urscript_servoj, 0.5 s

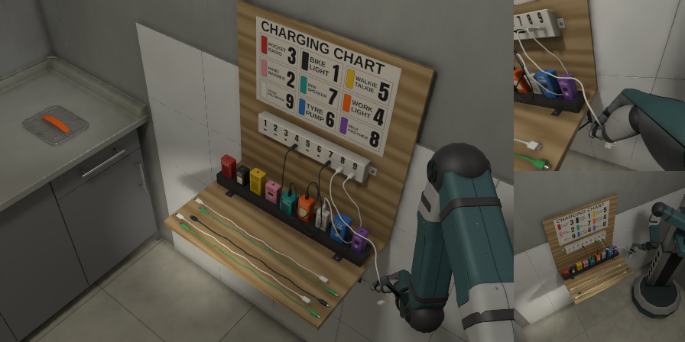R joints 107 61 134 -66 62, -28 -427 895, 39 -57 -72, -88 -47 -9, 0, tips 14 40 125, 17 49 125, 6 45 63. Torso joints 784. Base. Camera 510 200 1989, -24 -70 -67, -94 33 0
servoj([1.8595, 1.0705, 2.3468, -1.1590, 1.0855])
rq_move(255)
set_thumb([0.014, 0.040, 0.125])
set_index([0.017, 0.049, 0.125])
set_middle([0.006, 0.045, 0.063])
set_torso([0.784])
set_base([0.000, 0.000, 0.0000])

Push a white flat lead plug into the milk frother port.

servoj([1.7822, 0.7269, 2.4684, -0.7191, 1.0586])
set_thumb([0.016, 0.055, 0.120])
set_index([0.020, 0.035, 0.119])
set_base([0.000, 0.000, -0.0002])
